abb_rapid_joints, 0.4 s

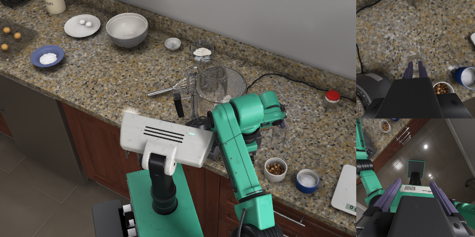R joints 144 13 -73 85 146 -114 94, 269 28 572, 0 0 -100, 0 -100 0, 80. L joints 51 41 -39 53 42 -66 30, 617 473 134, 39 20 -90, 45 -89 0, 14. Torso joints 945. Camera -26 -650 1611, 13 65 -75, 97 -24 -4
T_ROB_R: MoveAbsJ [143.5,13.0,-72.5,85.3,145.7,-114.4,94.1], vmax, fine, tool0;
T_ROB_R: g_MoveTo 80.0;
T_ROB_L: MoveAbsJ [51.2,40.6,-39.5,53.4,41.6,-66.2,29.7], vmax, fine, tool0;
T_ROB_L: g_MoveTo 13.9;
Set_torso [945.0];

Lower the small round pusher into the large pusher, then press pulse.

T_ROB_R: MoveAbsJ [143.6,13.0,-72.5,85.3,145.7,-114.4,94.2], vmax, fine, tool0;
T_ROB_L: MoveAbsJ [52.0,37.6,-41.0,46.7,41.0,-61.5,28.3], vmax, fine, tool0;
T_ROB_L: g_MoveTo 33.9;
